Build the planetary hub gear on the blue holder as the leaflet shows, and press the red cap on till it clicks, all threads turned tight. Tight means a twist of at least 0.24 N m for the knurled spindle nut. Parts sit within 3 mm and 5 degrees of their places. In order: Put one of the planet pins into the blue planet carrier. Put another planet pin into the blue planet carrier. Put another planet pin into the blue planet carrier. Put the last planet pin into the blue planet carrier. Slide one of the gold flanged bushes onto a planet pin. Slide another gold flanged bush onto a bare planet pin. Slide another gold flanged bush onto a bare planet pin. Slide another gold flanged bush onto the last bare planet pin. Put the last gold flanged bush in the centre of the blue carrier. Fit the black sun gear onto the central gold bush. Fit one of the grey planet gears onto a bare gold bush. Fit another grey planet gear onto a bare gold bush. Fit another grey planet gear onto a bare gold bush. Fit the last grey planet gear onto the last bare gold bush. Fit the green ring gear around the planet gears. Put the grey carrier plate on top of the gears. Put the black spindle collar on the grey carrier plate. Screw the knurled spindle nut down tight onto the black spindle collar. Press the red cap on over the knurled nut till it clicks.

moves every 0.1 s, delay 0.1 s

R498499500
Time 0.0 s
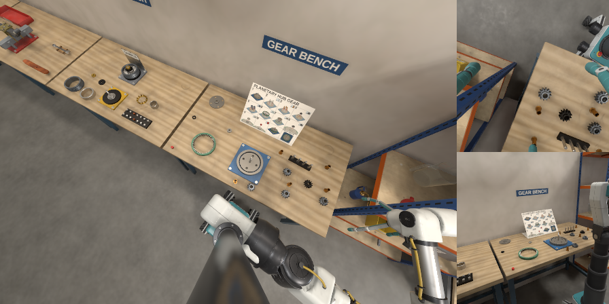C568 R659710257500600500420500560175t500404700i583548700m417548700e626651172

R496500504t500506500i495497500m505497500
R493503510500501500500t500512500i490494500m510494500
R488509522500503500500t500512500i490494500m510494500
R481516534500505500500t500511500i491495500m509495500
R475522546500506500500t500511500i490495500m510495500
R471525553500507500500t500511500i490495500m509495500
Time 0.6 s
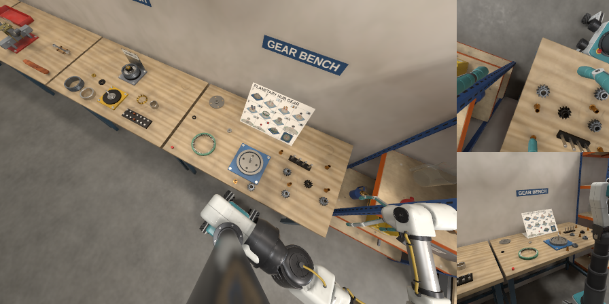C568 R657713262500600500422500562151t500418700i571541700m429541700e629652176

R470527557500508500500t500511500i491495500m509495500
R469527559500509499500t500511500i491494500m509494500
R468528559500509499500t500511500i491494500m509494500
R468528559501510500500t500511500i490494500m510494500
R468528559501510500500t500511500i490495500m510495500e511524551
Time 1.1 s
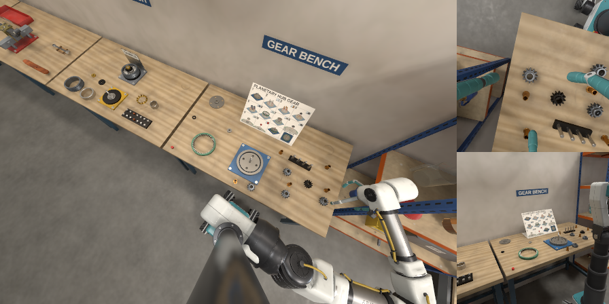C568 R646724284500600499429501571115t500437700i556532700m444532700e637661194

R469528559501510500500t500511500i490494500m510495500e509521553
R469528559501510500500t500512500i490494500m510494500e506521555
R469528559501510500500t500512500i490494500m510494500e502525557
R468527559501510499500t500512500i490494500m510494500e499525557
R468528558500510499500t500512500i489494500m510494500
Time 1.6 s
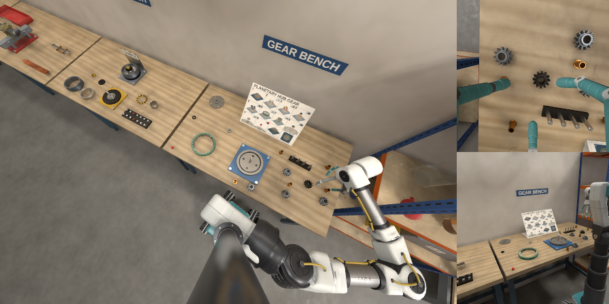C568 R634735307500600500440500580078t500456700i540523700m460523700e641671217

R468528559500510499500t500512500i489494500m511494500
R468528559501510500500t500513500i489494500m511494500
R468528559501509500500t500512500i489494500m511494500
R469528558501509500500t500506500i495497500m509494500
R470527557501508499500t500503500i495497500m505497500
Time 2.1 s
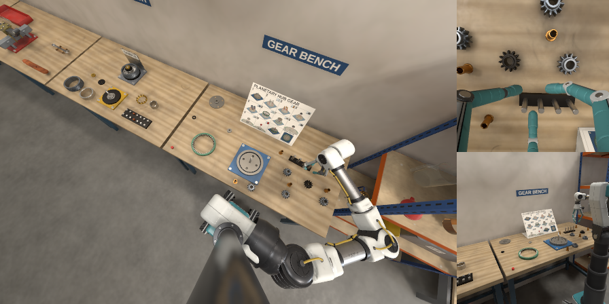C568 R623747330500600499451500587039t500477700i523513700m476514700e638680241

R471526555501508499500t500504499i495497499m504498499
R474522547501507499500t500501500i497498500m501500500
R479517536
R486510523
Rt500499500
